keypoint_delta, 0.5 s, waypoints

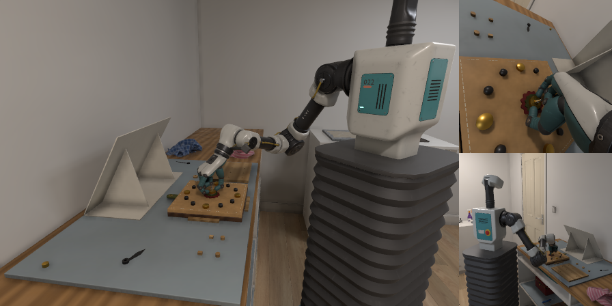R -65 388 820, 0 100 0, -80 0 -60, 11, tips 18 28 106, 17 65 108, 7 44 66, -10 40 59, -21 40 53. Base. Camera 434, 0 28 96, 100 0 0

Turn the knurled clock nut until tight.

R500501500494500477506500527t500504499i501494498m500501496r499502497l500501498 B500500500
